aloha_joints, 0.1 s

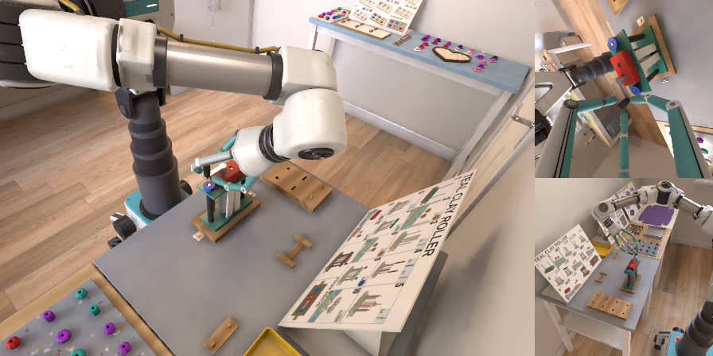R joints 111 26 -108 79 141 -112 111, 480 -143 206, -71 -2 -71, 40 -84 -37, 29, tips 0 -21 200, 18 10 200, -18 11 200. Torso joints 306. Base. Camera 835 -450 637, -41 60 -69, 76 64 10
[1.931, 0.456, -1.885, 1.381, 2.460, -1.962, 1.937, 0.17, 0.000, -0.021, 0.200, 0.018, 0.010, 0.200, -0.018, 0.011, 0.200, 0.306, 0.000, 0.000, 0.000]

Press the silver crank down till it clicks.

[1.946, 0.477, -1.861, 1.417, 2.445, -1.949, 1.896, 0.17, 0.000, -0.021, 0.200, 0.018, 0.010, 0.200, -0.018, 0.011, 0.200, 0.306, 0.000, 0.000, 0.000]
